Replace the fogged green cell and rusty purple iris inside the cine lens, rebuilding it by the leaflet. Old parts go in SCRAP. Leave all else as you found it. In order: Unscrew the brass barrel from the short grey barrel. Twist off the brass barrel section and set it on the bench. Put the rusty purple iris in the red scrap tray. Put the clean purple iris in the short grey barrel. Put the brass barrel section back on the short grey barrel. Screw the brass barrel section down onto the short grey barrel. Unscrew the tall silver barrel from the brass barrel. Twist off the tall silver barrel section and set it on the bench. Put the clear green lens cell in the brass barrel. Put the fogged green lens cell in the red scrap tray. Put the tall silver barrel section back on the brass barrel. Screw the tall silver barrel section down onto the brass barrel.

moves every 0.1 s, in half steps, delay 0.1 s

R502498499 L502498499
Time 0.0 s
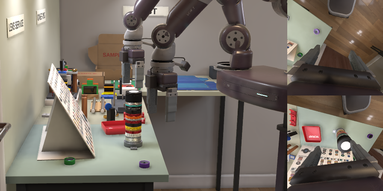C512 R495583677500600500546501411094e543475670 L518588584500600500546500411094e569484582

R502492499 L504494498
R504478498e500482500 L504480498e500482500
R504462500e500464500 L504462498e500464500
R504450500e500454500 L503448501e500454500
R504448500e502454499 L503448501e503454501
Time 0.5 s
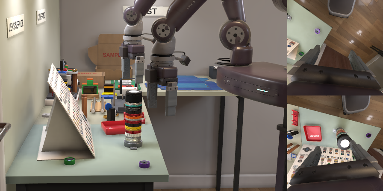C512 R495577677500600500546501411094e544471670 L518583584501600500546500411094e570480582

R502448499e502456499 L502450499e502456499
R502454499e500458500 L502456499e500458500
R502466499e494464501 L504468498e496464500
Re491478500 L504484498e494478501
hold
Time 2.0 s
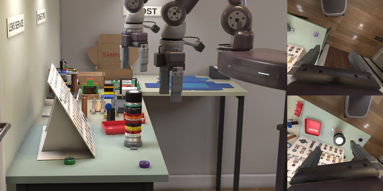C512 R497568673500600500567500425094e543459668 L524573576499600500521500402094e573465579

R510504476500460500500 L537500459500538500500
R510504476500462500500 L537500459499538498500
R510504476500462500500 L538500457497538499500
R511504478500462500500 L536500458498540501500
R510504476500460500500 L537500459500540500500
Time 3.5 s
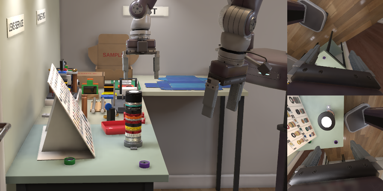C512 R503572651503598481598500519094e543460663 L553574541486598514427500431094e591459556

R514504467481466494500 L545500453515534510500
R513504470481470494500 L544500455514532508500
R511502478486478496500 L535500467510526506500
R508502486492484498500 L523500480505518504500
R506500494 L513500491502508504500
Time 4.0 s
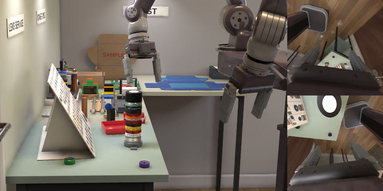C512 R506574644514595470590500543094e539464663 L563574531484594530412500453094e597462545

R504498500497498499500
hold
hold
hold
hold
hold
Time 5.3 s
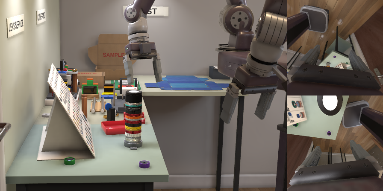C512 R506574643515594469589500545094e539464663 L564574530484594531411499454094e598463543

R502498504 B500474479
L499496510499500498500 B500460469
B499449461
B499441455
B499436451
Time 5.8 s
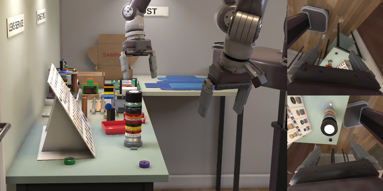C512 R501574666512594468593500538094e535464683 L550574548487594532408500462094e584463559

B498435450
B498438451
B498445456
B499454463
B500465473
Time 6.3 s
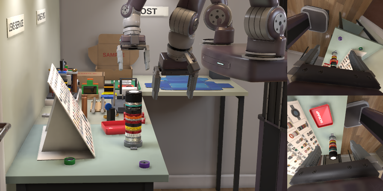C512 R497574716507594466598500521094e534464726 L524574592493594533402500478094e560463596

B500478483
hold
hold
hold
hold
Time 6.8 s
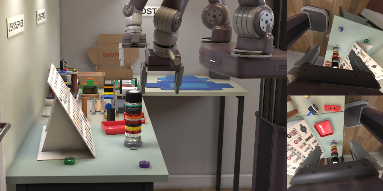C512 R497574731505594466599500515094e535464739 L518574606494594534401500484094e554463608

hold
hold
hold
hold
hold
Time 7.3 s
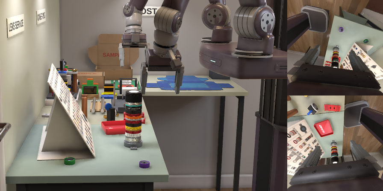C512 R497574731505594466599500515094e535464740 L518574606494594534401500484094e554463608

E504500
E521501
E551503
E586505
E616507
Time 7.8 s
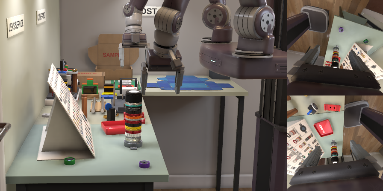C512 R498574731505594466599500515094e535464739 L518574606494594534401500484094e554463608

E635508
E640508
E630507
E606506
E570504
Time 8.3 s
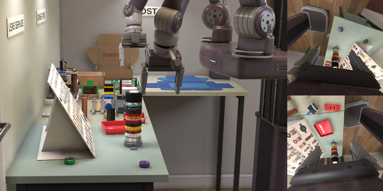C512 R498574731505594466599500515094e535464740 L518574606494594534401500484094e554463608

hold
hold
hold
hold
hold
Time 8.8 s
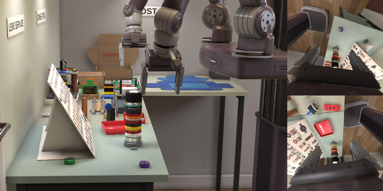C512 R498574731505594466599500515094e535464739 L518574606494594534401500484094e554463608

hold
R504510488496504499483 L498508510502500500483
R505522470494508499500 L494520523506500501500
R505542446488514498500 L487540544510500502500
R506558426482518499500 L480558562514500502500
R508566414480522501500 L476568571517498505500
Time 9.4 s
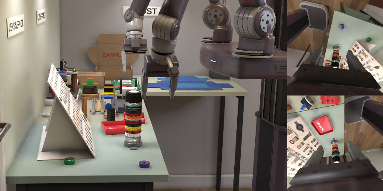C512 R498580723503592460600500508077e532467738 L516580612494592539401500484077e551466608

R508568410480524501500 L476570575519498505500
R508570410478524500500 L478570575519498505500
R508570410477524502500 L478570575517500505500
R506568412477526504500 L475570577517500505500
R506568412479526507500 L475570577519498505500
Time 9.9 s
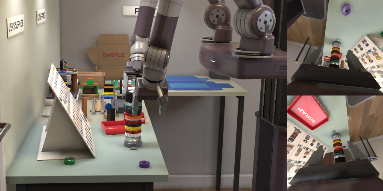C512 R500599699494583444599499488077e525483732 L509599631491585553401500483077e538483610

R506568414479524507500 L475570577519498505500
R507562420481522507500 L476568575519498505500
R504546438485518506500 L476566573517498505500
R504530460489512504500 L479562568517498505500
R503514482493506503500 L484546552514498504500
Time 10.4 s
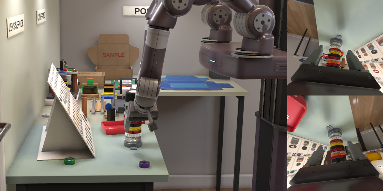C512 R500614680480572434595500470077e527504721 L502617651489575566402501482077e528505616

Re514512498 L488530535508498503500e492532511
L495512517504498503500e491520507
hold
L502498500
R500498498
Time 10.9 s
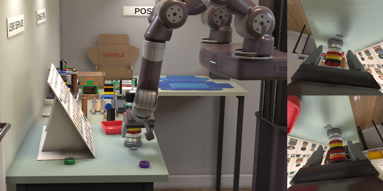C512 R501616678478571433595500469077e530507720 L500623657487571570402500482077e525515620

hold
hold
hold
R499506492500502500496 L501506508500500500496
R497514483 L499514516
R494524473 L496524524
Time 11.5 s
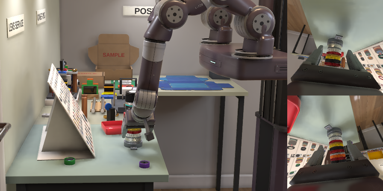C512 R500616678477571433595500468073e530508719 L500623657487571570402500481073e525516620

R491528468 L494528527
R494524473 L496524524
R497516481 L499516516
R499508492 L501506508
L501500504
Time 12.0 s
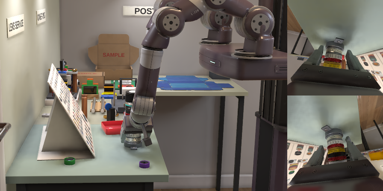C512 R498622671478571433595500468073e528514714 L498630663487571570402500482073e524522625

hold
hold
R502498500500500500460 L502498500500500500460
R502498500500500500460 L502498500500500500460
R502498500500500502460 L502498500500500500460
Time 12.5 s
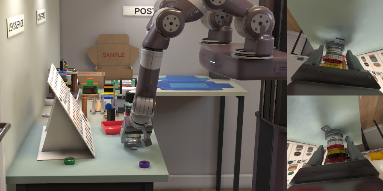C512 R498623670477571433595500468064e528515714 L498630663487571570402500481073e524522625

R502498500500500502490 L500498500500500500490
R502498500500498500490 L500498500500500500490
R502498500500500500490 L500498500500500500490
hold
hold
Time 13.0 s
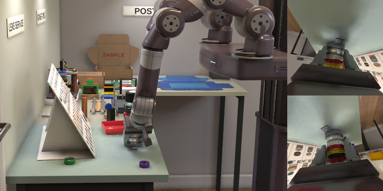C512 R498623670477571433595500468055e528515714 L498630663487571570402500481054e524522625

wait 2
R500498500500494500500
R500498500500488500500
R500498502500482502500
R498498500498476502500
R498498500498472502500
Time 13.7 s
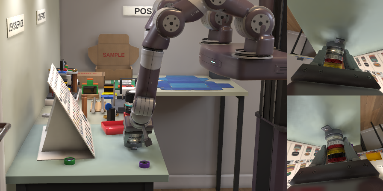C512 R498623671482571432597500474055e527515715 L498630663487571569402500481054e524522625

R498498500500470502500
R498498500500470500500
R498498500500470500500
R498498500498472502500
R498498498498472502500
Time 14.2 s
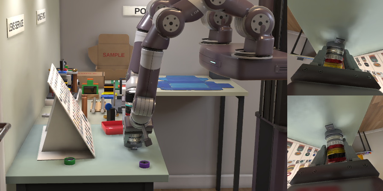C512 R497623671501571430600500501055e520517716 L498630663487571570402500481054e524522625

R496498497500472500500
R496498497500470500500
R496498497498472502500
R498498498500472500500
R498498498500472500500
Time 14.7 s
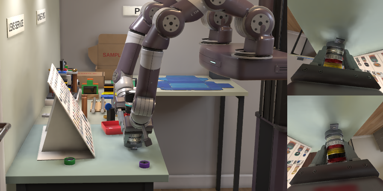C512 R496623671520571432596500528055e515520716 L498630663487571570402500481054e524522625

R496498497498474500500
R496498497500478500500e473506490
R498498498500484502500e467496489
R498498498500492500500
hold
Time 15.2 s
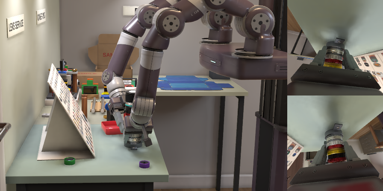C512 R495623670534571438588500548055e509522713 L498630663487571570402500481054e524522625

hold
hold
R500498498500502500523
hold
hold
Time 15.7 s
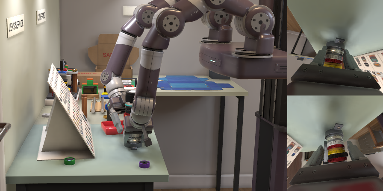C512 R495623670535571439587500549078e508522713 L498630663487571570402500481054e524522625

hold
R502496502 L500498500500500500524
R496492512e491496507
R488488522e481486515
R481478545502502502500
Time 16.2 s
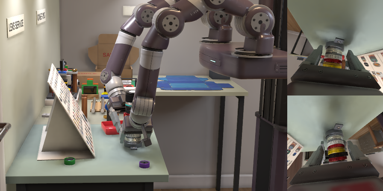C512 R494622672535571439587500549078e508521713 L498630663487571570402500481078e524522625

R475468567504506503500 L504498499
R479462578509514506500 L506490489496500501500
R491462580517522509500 L508476477490500498500
R502462577521526509500 L508456463482502497500
R506462576521526507500 L510440451472506496500
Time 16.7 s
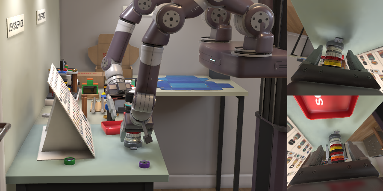C512 R489614689524577441592501538078e507510724 L499627660488574566402500481078e524519624

R504464574521526505500 L507430457466510495500
R505466570522526503500 L502428472464512494500
R504474553518520503500 L501428484464514496500
R502482535512512502500 L501428484464514496500
R503490517 L499428484464514496500
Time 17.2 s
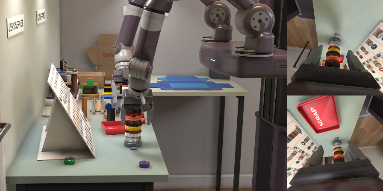C512 R490606706508587451598501518078e513493732 L500609652495590543400499491078e527495628

L498428486464516498500
R502498500502500500500 L499424496466520499500
L499422508470524499500
L497424522471526501500
L496430536475530502500
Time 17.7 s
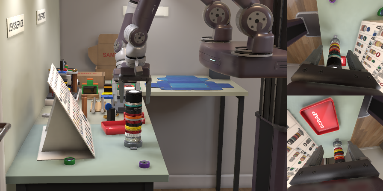C512 R490605707508588453599500517078e514492733 L499590650501599515400499508078e532474638

L497454556479532503500
Re486496502 L498480573486532502500e510496536
L500496565491526503500
L501500547496518501500
L502502525498510502500
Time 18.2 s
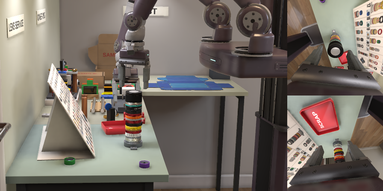C512 R490606708508588453599500517078e513491733 L497583665500600500406500533078e537469651

hold
hold
hold
hold
hold
L503508496500504500500
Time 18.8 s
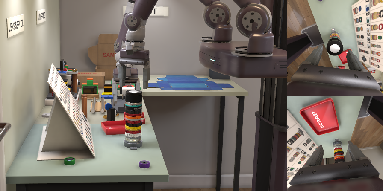C512 R490606707508588453599500517078e513491733 L497583667500600500407500536078e537470654

L503518494500510500491
L503536494500518500500
L502548498500524500500
L502558498500528500500
L502562498500532500500
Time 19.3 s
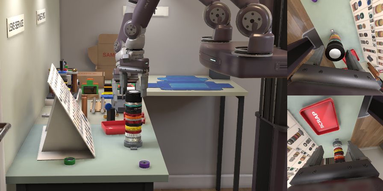C512 R490605707508588453599500517078e513491733 L498591667500600500413500549069e534474654

L502560498502532500500
L502554498502528502500
L504540499500520502500
L502524500500518502500
L502510500500538500500
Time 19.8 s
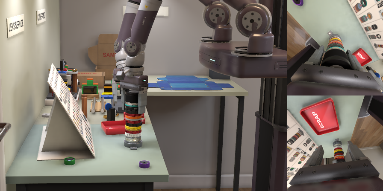C512 R490606708508588453599500517078e513491733 L498605667500600500427500568069e528485656

L502502498500564500500
L502498498500588500500
L502498498500602502500
L502498498500598502500
L502498498500580500500
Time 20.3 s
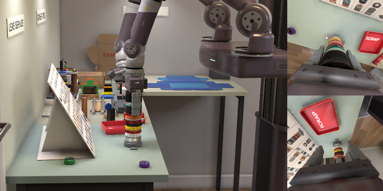C512 R490606708508588453599500517078e513491733 L498606667500600500488500599069e528487657

L502498498500548500500
hold
hold
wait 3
L505498497
hold
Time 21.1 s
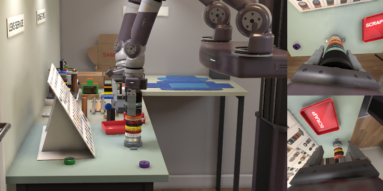C512 R490606708508588453599500517078e513491733 L498606667500600500517500599069e528487657

hold
hold
L502498500500500500460
L502498500500500500460
L503498496500500500460
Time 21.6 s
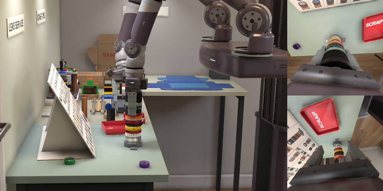C512 R490606708508588453599500517078e513491733 L498606667500600500516500599060e528486657

L503498496502500500490
L503498496502484500490
L503498496500454500490
L503498496500424500500
L503498496502400500500
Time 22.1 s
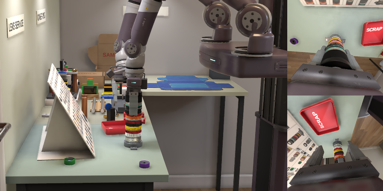C512 R490606708508588453599500517078e513491733 L498606667500600500495500600059e528486656

L503498496502388500500
L503498496502384500500
L503498496502384500500
L503498496502384500500
L503498496502386500500
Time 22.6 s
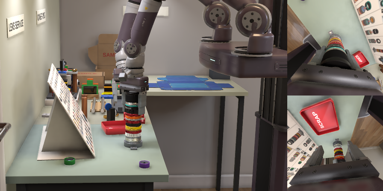C512 R490606708508588453599500517078e513491733 L498606667500600500414501550059e528486656

L503498496502386500500
L503498496502384502500
L503498496500384502500
L503498496500384502500
L503498496502384502500
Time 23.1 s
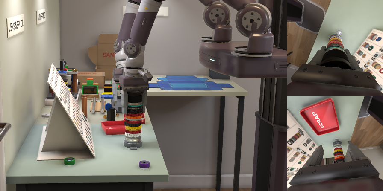C512 R490606708508588453599500517078e513491733 L498606667501600500412500452059e528487656

L503498496500384502500
L503498496500384500500
L503498496500384502500
L503498496500384502500
L505498497500384500500
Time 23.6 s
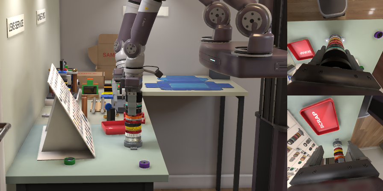C512 R490606708508588453599500517078e513491733 L498606667500600500496500400059e528487656

L505498497500384500500
L505498497500384500500
L505498497500384500500
L505498497500384500500
L503498496500384500500
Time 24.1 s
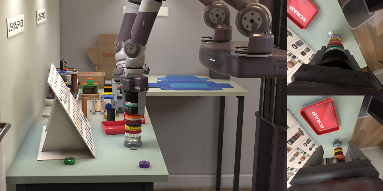C512 R490606708508588453599500517078e513491733 L498606667500600500584500446059e528486656

L503498496500384500500
L502498498500386500500
L502498498500386500500
L502498498500386500500
L502498498500394500500
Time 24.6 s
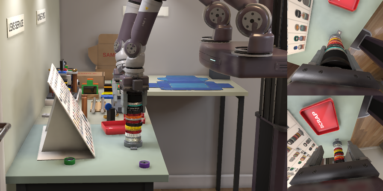C512 R490605708508588453599500517078e513491733 L498606667500600500589500545059e528487656

L502498498500408500500
L503498496500434500500
L503498496500468500500
hold
hold
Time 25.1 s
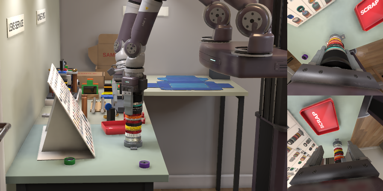C512 R490606708508588453599500517078e513491733 L498606667500600500550500587059e529487656

hold
L502500498500500500510
hold
hold
L502498498
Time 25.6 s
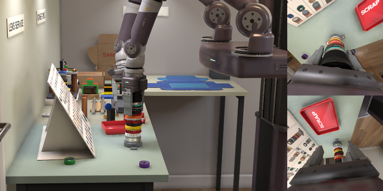C512 R490606707508588453599500517078e513491733 L498606666500600500549500587069e528487656

L502498498500504500500
L502498498500526500500
L502498498500556500500
L502498498500584500500
L502498498500602502500
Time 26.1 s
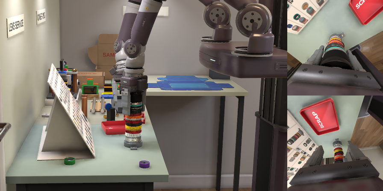C512 R490606708508588453599500517078e513491733 L498606666500600500571500571069e528487656

L502498500500612502500
L502498500500614500500
L502498498500614500500
L502498498500614500500
L502498498500616500500
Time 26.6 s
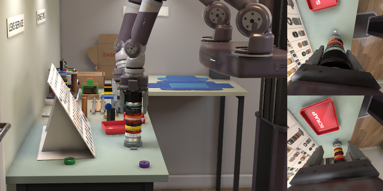C512 R490606708508588453599500517078e513491733 L498606666500600500598500478069e529487656

L502498498500616500500
L502498498500614500500
L502498498500614500500
L502498498498614502500
L502498498500614502500
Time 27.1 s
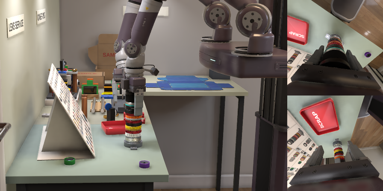C512 R490606708508588453599500517078e513491733 L498606666500600500531500405069e529487656

L502498498500614500500
L502498498498614500500
L502500498498614500500
L502500500500614500500
L500498498500614500500
